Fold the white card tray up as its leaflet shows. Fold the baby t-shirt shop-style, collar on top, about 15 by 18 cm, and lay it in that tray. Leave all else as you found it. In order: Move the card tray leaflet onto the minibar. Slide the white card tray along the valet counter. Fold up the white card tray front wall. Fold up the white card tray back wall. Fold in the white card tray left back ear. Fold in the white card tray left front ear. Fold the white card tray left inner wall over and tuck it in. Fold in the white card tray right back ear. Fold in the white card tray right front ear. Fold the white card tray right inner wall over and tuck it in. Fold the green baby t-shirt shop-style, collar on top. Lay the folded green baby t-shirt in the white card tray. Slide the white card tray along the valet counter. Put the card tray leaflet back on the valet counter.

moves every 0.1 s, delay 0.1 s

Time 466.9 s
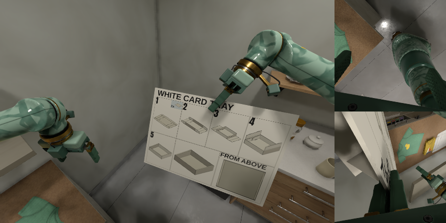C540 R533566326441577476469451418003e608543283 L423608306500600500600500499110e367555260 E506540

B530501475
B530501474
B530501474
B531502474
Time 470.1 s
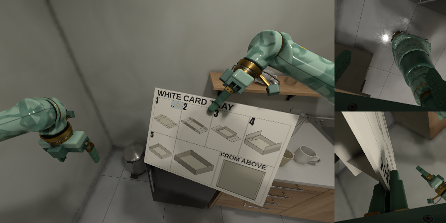C540 R533566326441577476470451418003e608543283 L423608306500600500600500499110e367554260 E506540

hold
hold
hold
hold
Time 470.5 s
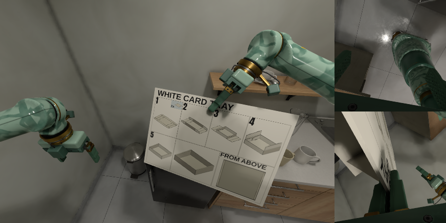C540 R533566326441577476470451418003e608543283 L423608306500600500600500499110e367554260 E506540

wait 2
B502500500
B505501500
B509501499
B512501499
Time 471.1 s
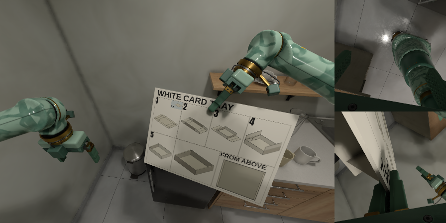C540 R533566326441577476470451418003e608543284 L423608306500600500600500499110e367555261 E506540

B516502499
B519502499
B522502499
B524503499
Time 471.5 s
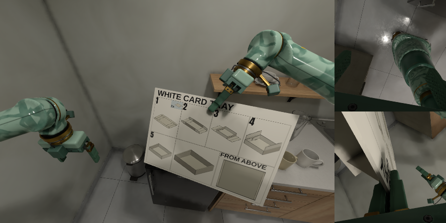C540 R533566326441577476470451418003e608543285 L423608306500600500600500499110e367554262 E506540

B526503499
B528503498
B529503498
B529503498
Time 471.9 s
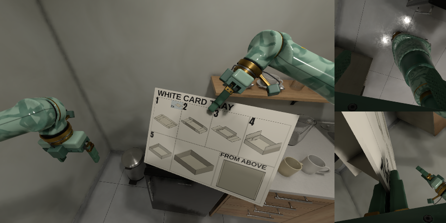C540 R533566326441577476470451418003e608543285 L423608306500600500600500499110e367554262 E506540

B529503499
B528503499
B527503499
B525503498
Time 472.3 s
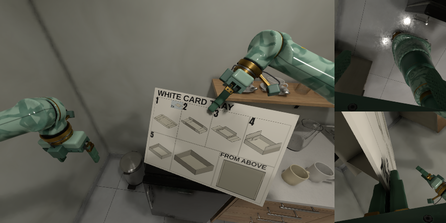C540 R533566326441577476470451418003e608543284 L423608306500600500600500499110e367554262 E506540

B523503498
B520502499
B517502500
B514501499
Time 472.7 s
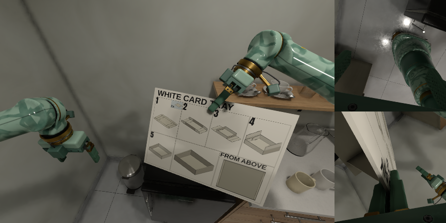C540 R533566326441577476470451418003e608543283 L423608306500600500600500499110e367554261 E506540

B511501499
B507501500
B503501500
hold
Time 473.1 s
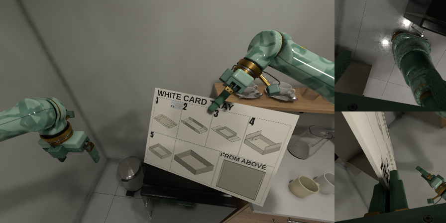C540 R533566326441577476470451418003e608543283 L423608306500600500600500499110e367554260 E506540

hold
hold
hold
hold
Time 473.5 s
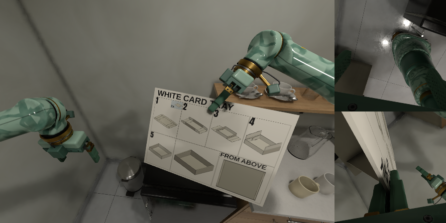C540 R533566326441577476470451418003e608543283 L423608306500600500600500499110e367555260 E506540

hold
hold
hold
R500501499 L500501499
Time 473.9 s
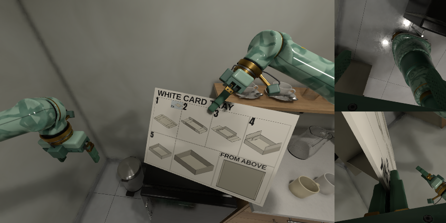C540 R533566326441577476470451418003e608543283 L423608306500600500600500499110e367554260 E506540

R500504500e500504500 L500505500e500505500
R500509500e500509500 L500510500e500510500
R500513499e501514500 L500514499e500514501
R500517499e501518500 L500518499e499517501
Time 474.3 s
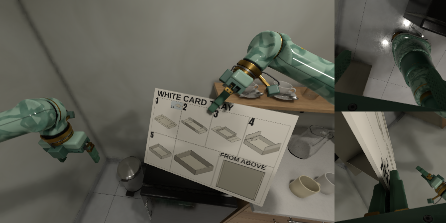C540 R533567326441577476470451418003e608544283 L423609306500600500600500499110e367556260 E506540

R501521499e501521500 L500522500e499521500
R501524500e501523500 L500525500e500522500
R500525500e501523500 L500525500e500521500
R500522500e501521501 L500523499e500520500
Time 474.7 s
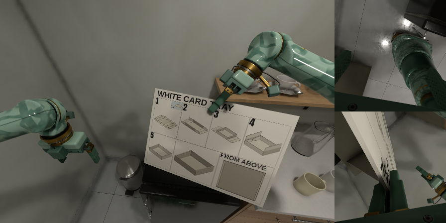C540 R533568325441577476470451418003e609545282 L423610305500600500600500499110e367555260 E506540

R500520499e500520501 L500520499e500520500
R500517499e501519501 L500518499e500518501
R500518499e501520501 L500519499e500519501
R500520499e501521501 L500521500e500521501
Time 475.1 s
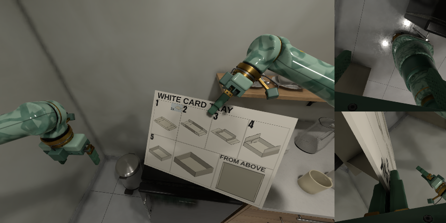C540 R533568325441577476470451418003e609545282 L423610305500600500600500499110e367555259 E506540

R500521500e501522501 L500522500e500521501
R500520500e501521501 L500520500e500520501
R500520499e501521501 L500521499e500520501
R500519499e501521501 L500520499e500520501
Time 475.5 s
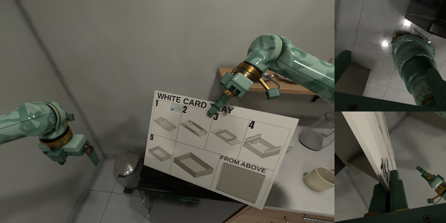C540 R532568324441577476470451418003e609545282 L423610304500600500600500499110e366555259 E506540

R501519499e501521502 L500519499e499519501
R501520500e501521502 L500520500e499520501
R500523500e501524502 L500523500e500522501
R500521499e501522502 L500522499e500521501
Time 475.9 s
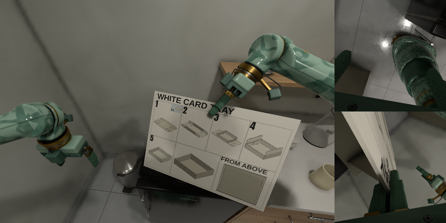C540 R532568323441577476469451418003e610545281 L423610303500600500600500499110e366554258 E506540

R500519499e501521502 L500521499e499519501
R500519499499500500500e501522503 L500520499e499520501
R500521499e501523503 L500521500e499521501
R500521499e502523502 L499522500e500521501
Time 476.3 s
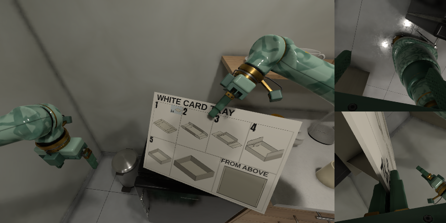C540 R532568321441577475469451419003e610545280 L423610301500600500600500499110e365553256 E506540

R500520499e502522502 L499521500e500519501
R500519499e502521502 L500520499e499518502
R500519499e502522503 L500520499e499519502
R500519500e502523503 L500520499e499520502
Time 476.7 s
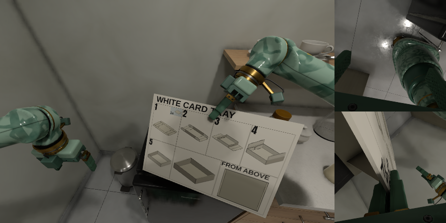C540 R532568319441577476469451419003e611546279 L422610299500600500600500499110e365552255 E506540

R500517500e502522503 L500518500e499520502
R500513499e502519503 L500514500e499517502
R500509498e502513502 L500510499e500510501
R500504498e501507500 L500505499e499505500
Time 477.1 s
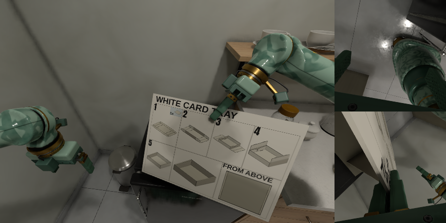C540 R532566316441577475469451419003e612544278 L422608296500600500600500499110e364550252 E506540

hold
hold
hold
hold
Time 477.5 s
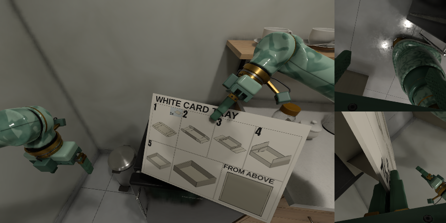C540 R532566315441577476469451419003e612544277 L422608296500600500600500499110e364550252 E506540

R500500502
R500501505
R499502509 L500500499
R499503514
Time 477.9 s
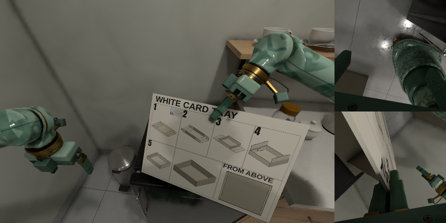C540 R532566317441577475470450419003e610544279 L422608296500600500600500499110e364550252 E506540

R498504518
R498505520
R498505521
R498505521
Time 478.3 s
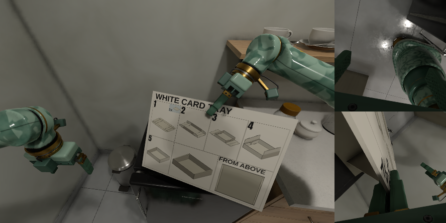C540 R531568325441577475470450419003e605543283 L422608296500600500600500499110e364550252 E506540

R498505521
R498505521
R498504521
R499504521
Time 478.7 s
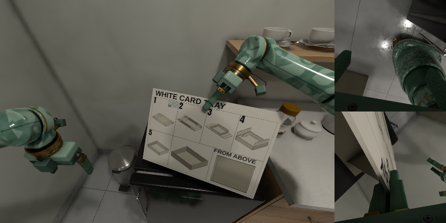C540 R530571335441577475470450419003e598542287 L422608296500600500600500499110e364550252 E506540

R499505521
R498505520
R498506519
R498508517
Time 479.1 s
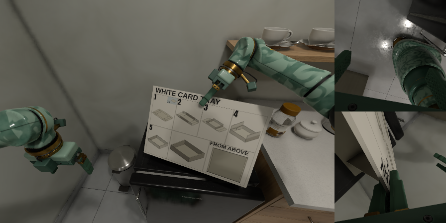C540 R529573344441577475470450419003e589541292 L422608296500600500600500499110e364550252 E506540

R499511513
R500512510
R500514506
R500514502
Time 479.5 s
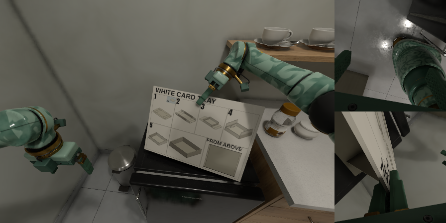C540 R529579349441577475470450419003e583542294 L422608296500600500600500499110e364550252 E506540

R500511499
R500506499
R500502499
hold
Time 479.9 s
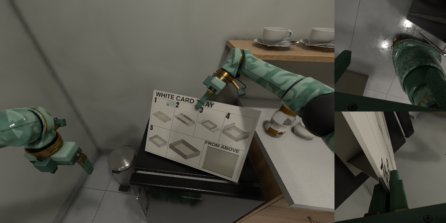C540 R528583350441577475469450419003e583544294 L422608296500600500600500499110e364550252 E506540

hold
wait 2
R500502499
R500505499
hold
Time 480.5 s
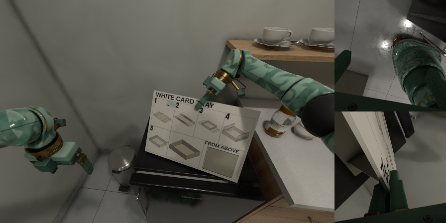C540 R528584350441577475469451419003e583545294 L422608296500600500600500499110e364550252 E506540

hold
hold
R500502499
R500505499
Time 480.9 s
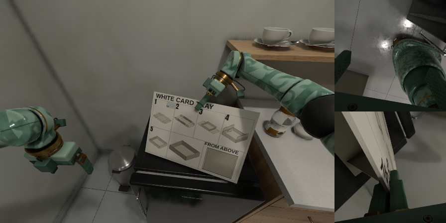C540 R528585350441577475470450419003e583545294 L422608296500600500600500499110e364550252 E506540

R501505499500500500500
hold
hold
hold
R500502500501500499517
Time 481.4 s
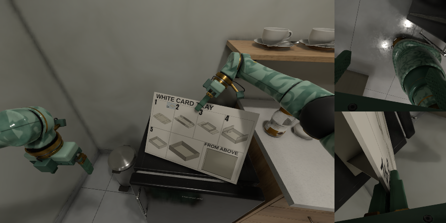C540 R528586350440576475470450419003e583546294 L422608296500600500600500499110e364550252 E506540

R500501500501500499540
R499499500501500500540
R500498499500500500517
R500499499500500500500
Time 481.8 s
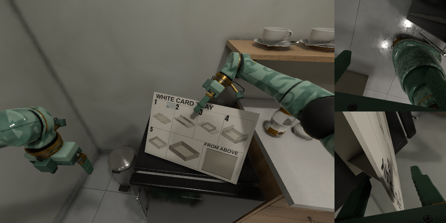C540 R528586350441577476470451419060e583546294 L422608296500600500600500499110e364550252 E506540

R500500500500500500530
hold
hold
hold
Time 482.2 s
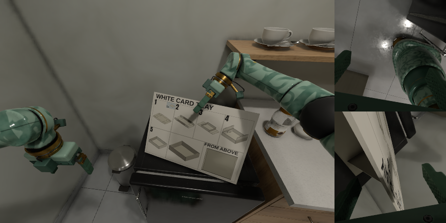C540 R528586350441577476470451419090e583546294 L422608296500600500600500499110e364550252 E506540

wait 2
R500495499 L501500500
R500489498 L503499500
R501481497 L505499501
R501473497 L507499502
R502466495 L508498502500501500500
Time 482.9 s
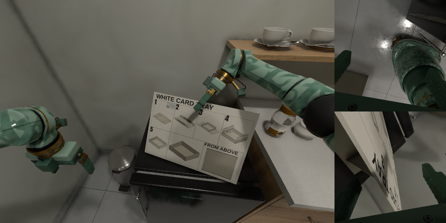C540 R528580349441577476469451419090e584542293 L423608296500600500600500499110e365552254 E506540

R503464494501499500500 L509498502500501500496
R504470491502497499500 L510498502
R503478489503494499500 L511498503500501500500
R502488486504490498500 L511499503
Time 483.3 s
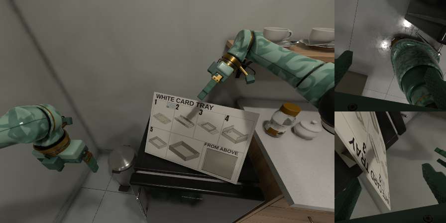C540 R530567346442578476471453417090e587535292 L427607297500600500600500498106e367555259 E506540

R501496484505488497500 L510499503
R501500483506487497500 L510498502500501500500
R501501483507486497500 L510498502501501500497
R501500483507486496500 L510498503
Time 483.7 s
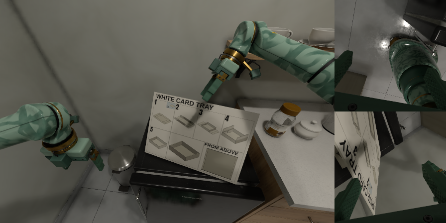C540 R530565340450582473485461409090e591533290 L432607299500600500600500496105e370558263 E506540

R501500483506486496500 L510499503500501500500
R501500483506486497500 L510499503
R501501484506487497500 L510498502500501500497
R501501484506487497500 L510498502
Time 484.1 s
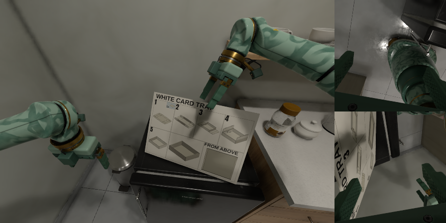C540 R531566333460587472503471404090e594530289 L436606300500600500600500495100e373560268 E506540

R501500483506486496500 L510498503
R501500484507486496500 L510499503
R502503484507486497500 L510498502500501500500
R505507484506486497500 L511498502
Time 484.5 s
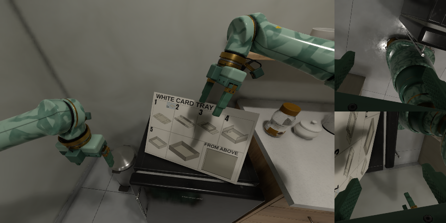C540 R531566326471592474521480404090e597528287 L440606301500600500600500495100e376562273 E506540

R509510484506487497500 L511498503500501500496
R512514484506487497500 L510498503
R514518484506487496500 L510499502500501500496
R514519484507486496500 L510499502
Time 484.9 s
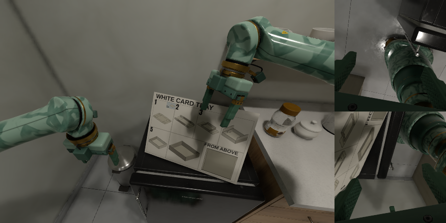C540 R535571319480595478540488409090e602529283 L445605303500600500600500493095e379562277 E506540

R514518484506486497500 L510498502e509505509
R514518485506487497500 L510498502
R514519485506487497500 L510498503500501500500
R514519485507486496500 L510498503
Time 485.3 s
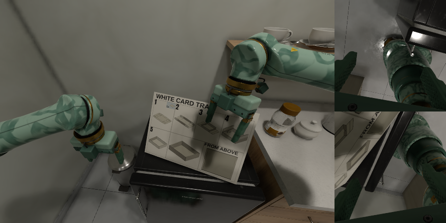C540 R541580313488598485557494418090e609531279 L449605304500600500600500493095e383564281 E506540

R514518484507486496500 L510499502500501500497
R513518484506487497500 L510499502
R513518485506487497500 L510498503501501500497
R512516487506488497500 L509498503
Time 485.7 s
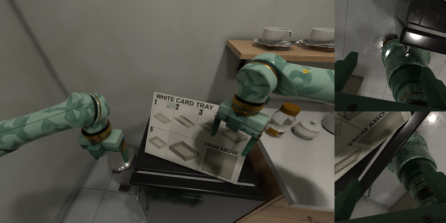C540 R547588306495600493572499431090e614533274 L454604305500600500600500491091e387564285 E506540

R510514488505490497500 L508499502
R507510491503493498500 L506499501
R505505495502495499500
R502502498 L501499500
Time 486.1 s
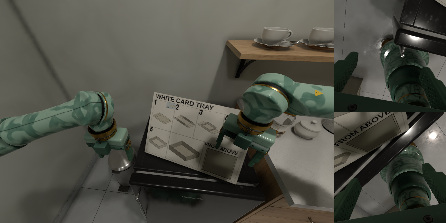C540 R551593302499600500581500441090e618534271 L456604306500600500600500491091e389564287 E506540

hold
hold
hold
B498500502
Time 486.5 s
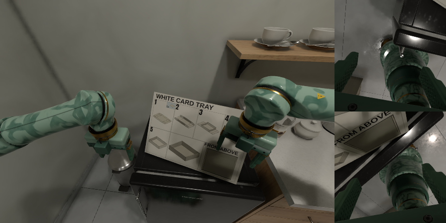C540 R551594302499600500582500442090e618534271 L457604306500600500600500491091e389564287 E506540

B492500508
B483500516
B473500525
B464500534
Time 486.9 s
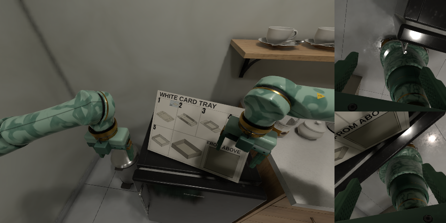C541 R551594302499600500582500442090e618534270 L457604306500600500600500491091e389564286 E506540

B457500541
R500499498 B450499547
B444498553
B438498559
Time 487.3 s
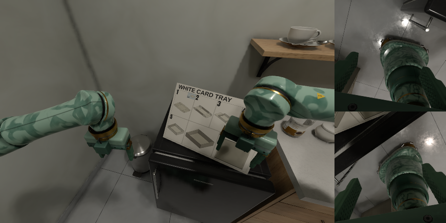C540 R552594302499600500582500442090e618534270 L457604306500600500600500491091e389564286 E506540

B434498563
B432498565
B429498567
B430497566
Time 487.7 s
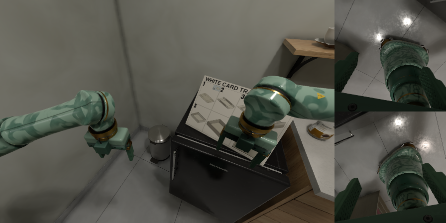C540 R552594302500600500582500442090e618534271 L457604306500600500600500491091e389564287 E506540

B430497566
B432498564
B436498560
B441498557
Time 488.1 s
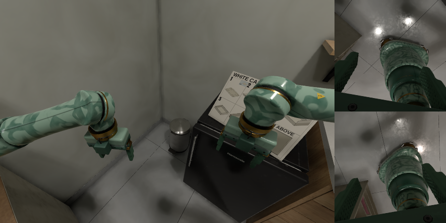C540 R552594302500600500582500442090e618534271 L457604306500600500600500491091e389564287 E506540

B447499551
B453499545
B460499537
B468500530
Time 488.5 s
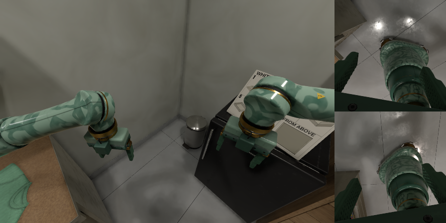C540 R552594302500600500582500442090e618534271 L457604306500600501600500491091e389564287 E506540

B478500521
B487500513
B495501505
B498503503
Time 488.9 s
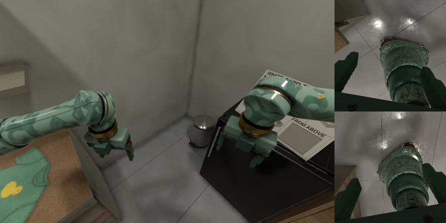C540 R551594302500600500582501442090e618534271 L457604306500600500600500491091e389564287 E506540

B497507507
B495512513
B493516517
B491520521
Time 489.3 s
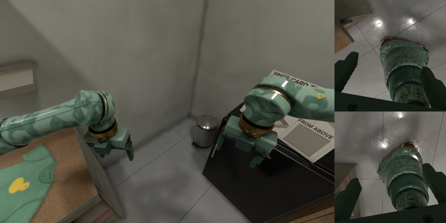C540 R551594302499600500582501442090e618534271 L457604306500600500600500491091e389564287 E506540

B488524526
B486528531
B485531534
B483535538
